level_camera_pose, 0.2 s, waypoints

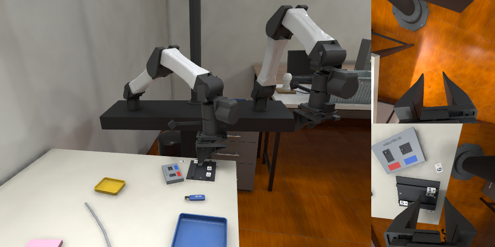R 38 438 700, 5 100 -4, 15 3 99, 55. L 399 353 737, -1 100 0, 97 1 26, 45. Camera 1250, -1 41 91, 100 3 0
R509610425505600496515503599055 L600588434499600500597501526045

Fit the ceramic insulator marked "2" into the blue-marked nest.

R511609425505600494516505599055
